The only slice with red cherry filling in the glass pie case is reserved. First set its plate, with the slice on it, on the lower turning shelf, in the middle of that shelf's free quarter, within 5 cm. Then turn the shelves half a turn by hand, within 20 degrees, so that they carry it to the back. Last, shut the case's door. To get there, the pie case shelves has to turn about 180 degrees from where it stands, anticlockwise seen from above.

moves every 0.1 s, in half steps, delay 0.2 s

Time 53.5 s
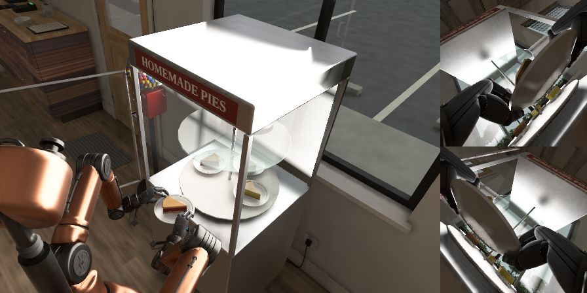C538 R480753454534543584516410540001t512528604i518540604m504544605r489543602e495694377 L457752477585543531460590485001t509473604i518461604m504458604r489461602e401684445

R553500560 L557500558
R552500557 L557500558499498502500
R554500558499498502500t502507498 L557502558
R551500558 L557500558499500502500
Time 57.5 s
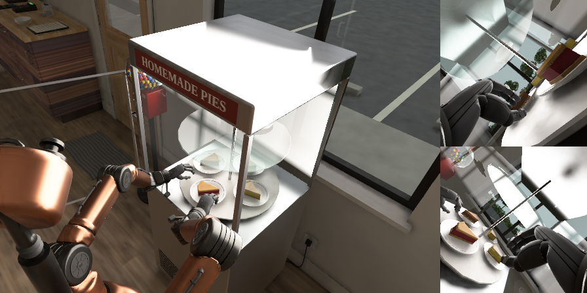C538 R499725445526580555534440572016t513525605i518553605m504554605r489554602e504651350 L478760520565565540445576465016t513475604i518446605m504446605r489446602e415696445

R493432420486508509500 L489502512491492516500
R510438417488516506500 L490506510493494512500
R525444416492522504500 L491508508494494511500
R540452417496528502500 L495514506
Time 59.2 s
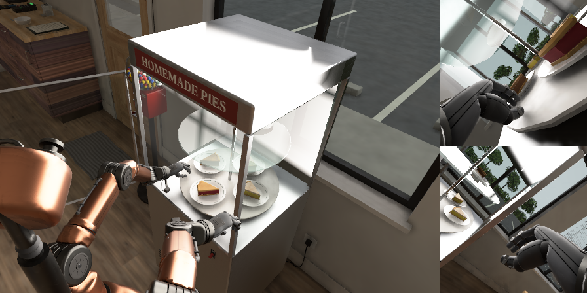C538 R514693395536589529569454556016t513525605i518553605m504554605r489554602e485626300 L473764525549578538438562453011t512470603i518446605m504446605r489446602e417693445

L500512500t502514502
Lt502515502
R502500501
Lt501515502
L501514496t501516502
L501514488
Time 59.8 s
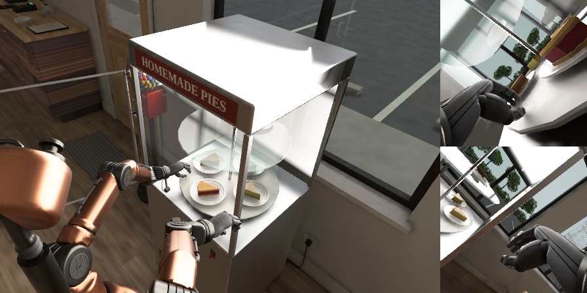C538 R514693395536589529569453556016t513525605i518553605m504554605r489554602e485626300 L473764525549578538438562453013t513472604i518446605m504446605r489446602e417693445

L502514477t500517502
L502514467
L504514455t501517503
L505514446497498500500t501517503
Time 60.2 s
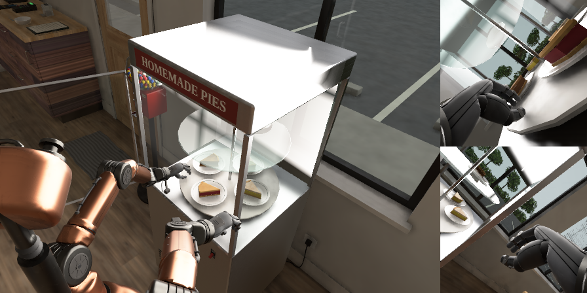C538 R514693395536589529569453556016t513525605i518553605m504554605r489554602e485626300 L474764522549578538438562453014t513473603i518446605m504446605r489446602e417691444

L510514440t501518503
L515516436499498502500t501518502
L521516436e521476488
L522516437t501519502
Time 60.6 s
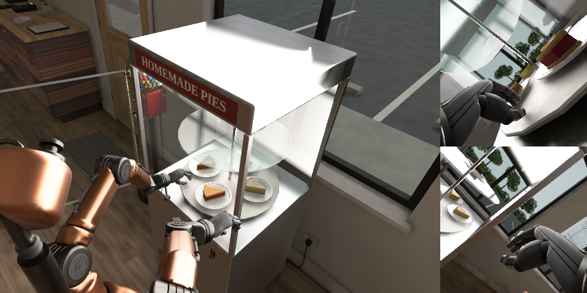C538 R514693395536589529569453556016t513525605i518553605m504554605r489554602e485626300 L475763511549578539439563452014t512473605i518446605m504446605r489446602e417684443

L527516438
L530516440498498503500
L536516442
L539516444497498500500t501520501
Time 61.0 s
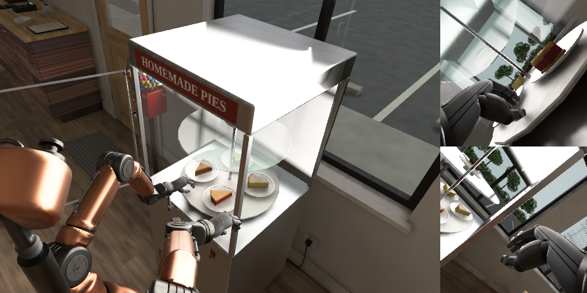C538 R514693395536589529569453556016t513525605i518553605m504554605r489554602e485626300 L480763498549578539439563452014t512474605i518446605m504446605r489446602e421678440

L542518447t502520501
L546518449499498502500
L549516452
L551516456
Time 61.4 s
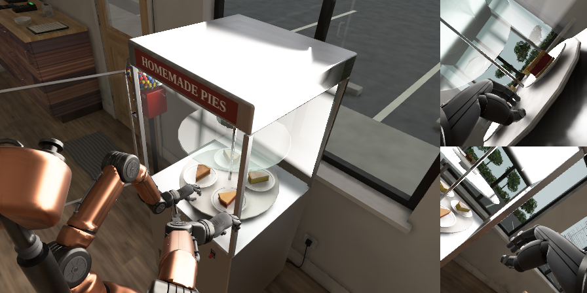C538 R514693395536589529569453556016t513525605i518553605m504554605r489554602e485626300 L489763487548578540440563450015t513474604i518446605m504446605r489446602e426675437

L553516460t501520502
L556516462499498502500
L558516466
L560518470498498503500
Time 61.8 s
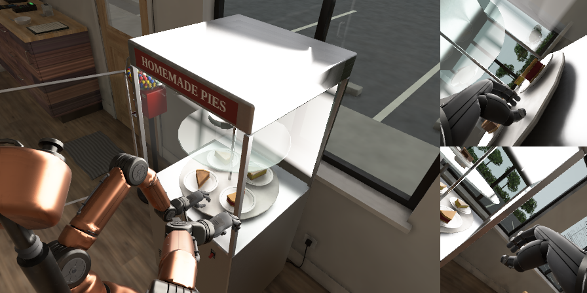C538 R514693395536589529569453556016t513525605i518553605m504554605r489554602e485626300 L500763478548578540440563450015t513474604i518446605m504446605r489446602e433675434

L560518473
L562516477499498502500
L562516481
L561518486t502519502
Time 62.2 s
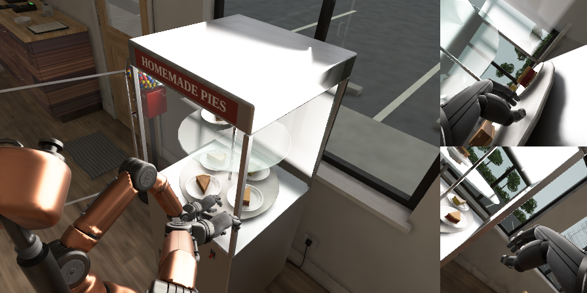C538 R514693395536588529569453556016t513525605i518553605m504554605r489554602e485626300 L513763472547578541441562449015t512474604i518446605m504446605r489446602e442676430

L556518489
L546518492
L535516494497498500500
L524516495
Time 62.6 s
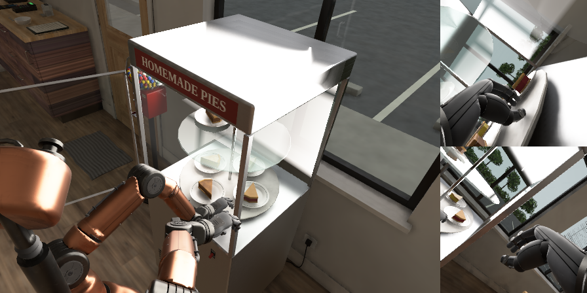C538 R514693395536589529569453556016t513525605i518553605m504554605r489554602e485626300 L525763470547578542441563449015t512474604i518446605m504446605r489446602e449679426

L515508494
L506496495
L493478500
L474460505
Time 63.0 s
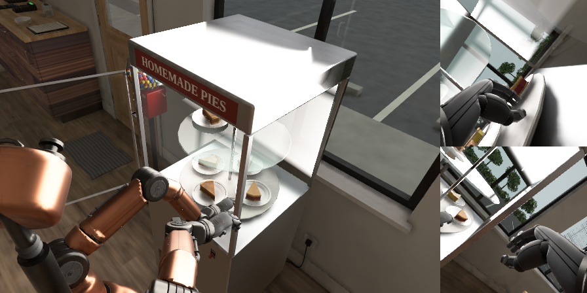C538 R514693395536589529569454556016t513525605i518553605m504554605r489554602e485626300 L530763469547578541442562448017t512477605i518446605m504446605r489446602e452681425

L448454516t500504500
L420464523500502500500t499488499
L405476526t499484499
L401480528500504500500
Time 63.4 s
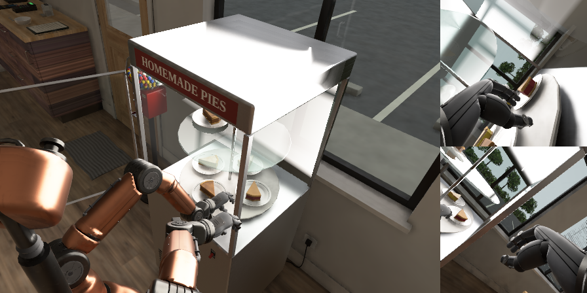C538 R514693395536589529569454556016t513525605i518553605m504554605r489554602e485626300 L522755471546579541441562448032t514491606i518446605m504446605r489446602e447673425

L403482532t499493499
L404484538500502500500
L411490548500502500500
L418496563500504500500
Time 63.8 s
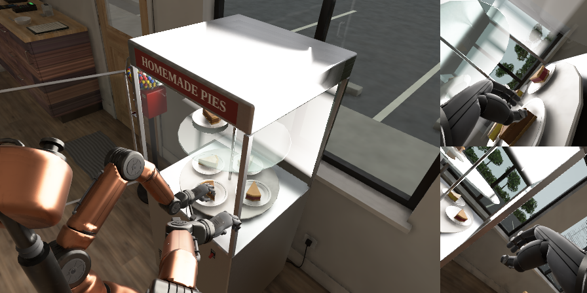C538 R514693395536589529569454556016t513525605i518553605m504554605r489554602e485626300 L501751478547578540440562449017t513476605i518446605m504446605r489446602e432665430

L429502574
L444510585499502502500
L457516590499502502500
L464520595500504500500
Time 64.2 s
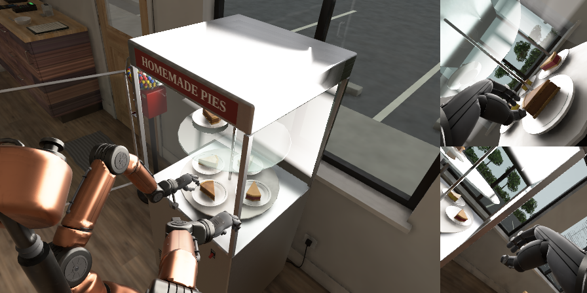C538 R514693395536589529569454556016t513525605i518553605m504554605r489554602e485626300 L484750493548579539439562450016t512475605i518446605m504446605r489446602e419665435

L470522597e488562526
L471522596500502500500e496570525
L476524582
L482528557
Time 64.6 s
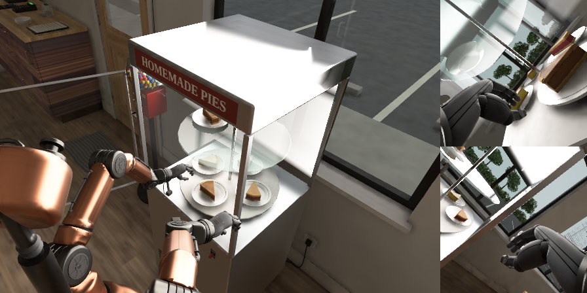C538 R514693395536589529569454556016t513525605i518553605m504554605r489554602e485626300 L477755514548579538438561452016t512475605i518446605m504446605r489446602e415676441

L490532533501500498500
L498530513
L500526503
L500520500
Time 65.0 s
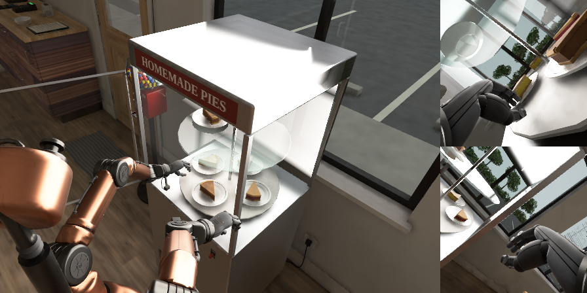C538 R514693395536589529569454556016t513525605i518553605m504554605r489554602e485626300 L473762525549579537437562452016t512475605i518446605m504446605r489446602e414690445

L498516499
Lt500505501
Lt501507502
Lt501509502
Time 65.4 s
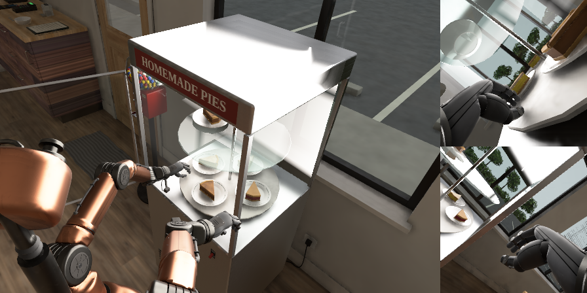C538 R514693395536589529569453556016t513525605i518553605m504554605r489554602e485626300 L473764525549578538438562452010t512469603i518446605m504446605r489446602e414694445

Lt501511502
L502508494t501512502
L502508487t501513503
L502508477t501514503
L504510465
L506510455499500502500t502515503
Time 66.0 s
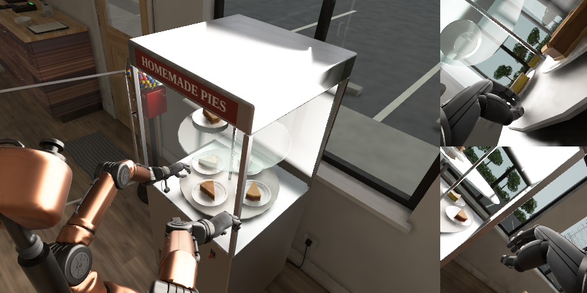C538 R514693395536589529569454556016t513525605i518553605m504554605r489554602e485626300 L473764525549578538438562452011t512470603i518446605m504446605r489446602e414693445

L509512444499498502500t502515503
L514512438t502516503
L516512435t503517503
L520514433
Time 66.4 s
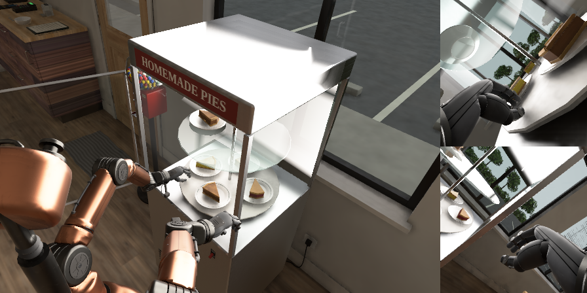C538 R514693395536589529569453556016t513525605i518553605m504554605r489554602e485626300 L474764516549578539438563452012t512471603i518446605m504446605r489446602e414686444

L525514434499498502500t503517502
L531514436t503518502
L534514438t502518502
L537516440496498502500t502518502
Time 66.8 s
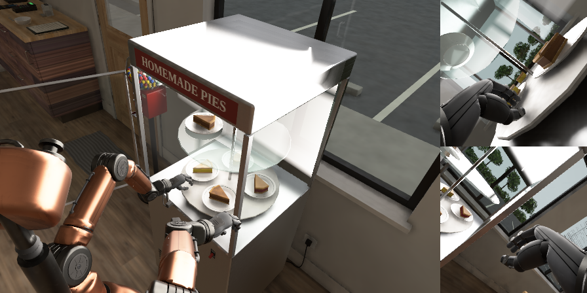C538 R514693395536589529569453556016t513525605i518553605m504554605r489554602e485626300 L478764502549578540439563452013t513472604i518446605m504446605r489446602e416680442

L540516443t501518502
L546516445t501519502
L548516449499500502500
L550516453499498502500t501519502
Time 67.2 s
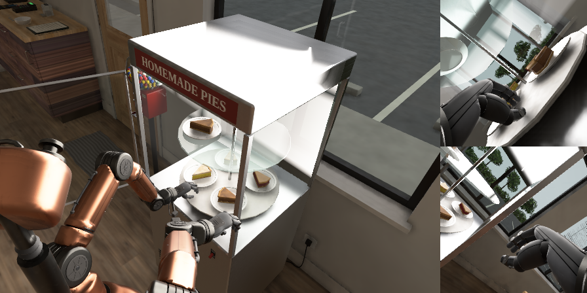C538 R514693395536588529569453556016t513525605i518553605m504554605r489554602e485626300 L485764490548578540440562450014t514473604i518446605m504446605r489446602e421676439

L554516455t500520502
L557516458
L557516460499498502500t499520502
L558516466
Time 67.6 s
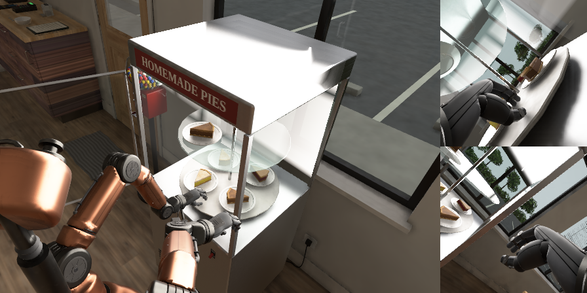C538 R514693395536588529569453556016t513525605i518553605m504554605r489554602e485626300 L496763480548578540440562450015t514474604i518446605m504446605r489446602e428676437

L560516470t499521502
L562516474
L561516478498498503500
L553518482
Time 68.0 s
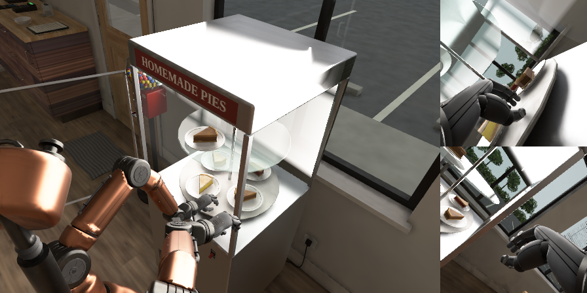C538 R514693395536588529569453556016t513525605i518553605m504554605r489554602e485626300 L509763473548578541441563449015t513474604i518446605m504446605r489446602e437677433

L545518486
L536518489
L524518491499500502500
L513510492t501521502
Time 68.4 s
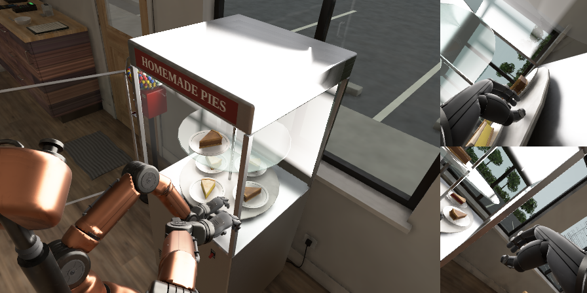C538 R514693395536589529569453556016t513525605i518553605m504554605r489554602e485626300 L521763470547578541441562448015t512474604i518446605m504446605r489446602e444679430

L504496495t502521502
L492476497
L475454496t503516501
L450446500499498502500t501506500
